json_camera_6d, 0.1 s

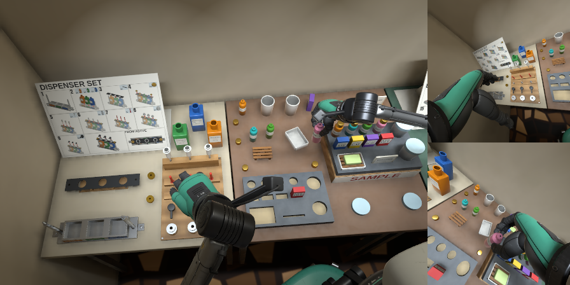R 327 -44 970, 0 60 80, -19 -78 59, 21, tips 15 29 124, 24 66 125, 6 64 125, -10 43 56, -22 42 51. L -16 128 655, 5 50 86, 53 72 -45, 96, tips 15 12 123, 21 -106 124, 4 -106 125, -13 -107 122, -28 -104 102. Base. Camera 1056, -6 -50 -87
{"right": {"position": [0.327, -0.044, 0.970], "rotation": [-0.982, 0.151, -0.115, -0.190, -0.784, 0.591], "gripper": 0.021, "thumb": [0.015, 0.029, 0.124], "index": [0.024, 0.066, 0.125], "middle": [0.006, 0.064, 0.125], "ring": [-0.010, 0.043, 0.056], "little": [-0.022, 0.042, 0.051]}, "left": {"position": [-0.016, 0.128, 0.655], "rotation": [0.844, -0.485, 0.230, 0.535, 0.718, -0.446], "gripper": 0.096, "thumb": [0.015, 0.012, 0.123], "index": [0.021, -0.106, 0.124], "middle": [0.004, -0.106, 0.125], "ring": [-0.013, -0.107, 0.122], "little": [-0.028, -0.104, 0.102]}, "base": [0.000, 0.000, 0.000]}

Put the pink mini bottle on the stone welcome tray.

{"right": {"position": [0.299, 0.000, 0.970], "rotation": [-0.934, 0.288, -0.210, -0.356, -0.728, 0.586], "gripper": 0.006, "thumb": [0.016, 0.037, 0.122], "index": [0.023, 0.060, 0.124], "middle": [0.006, 0.061, 0.123], "ring": [-0.010, 0.043, 0.056], "little": [-0.022, 0.042, 0.051]}, "left": {"position": [-0.016, 0.128, 0.655], "rotation": [0.844, -0.485, 0.230, 0.534, 0.718, -0.446], "gripper": 0.096, "thumb": [0.015, 0.012, 0.123], "index": [0.021, -0.106, 0.124], "middle": [0.004, -0.106, 0.125], "ring": [-0.013, -0.107, 0.122], "little": [-0.028, -0.104, 0.102]}, "base": [0.000, 0.000, 0.000]}
